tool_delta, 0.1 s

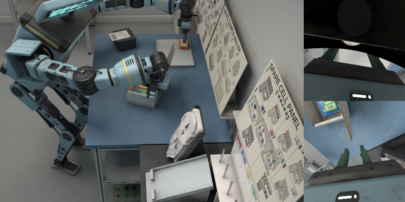R 40 1137 1135, -9 100 3, 95 10 -31, 34. L 232 1247 1769, 1 100 0, 0 0 -100, 86. Base. Camera 1318, 2 72 70, 100 -3 0

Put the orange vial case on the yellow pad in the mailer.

R500500500 L502502517500500500510 B500500500
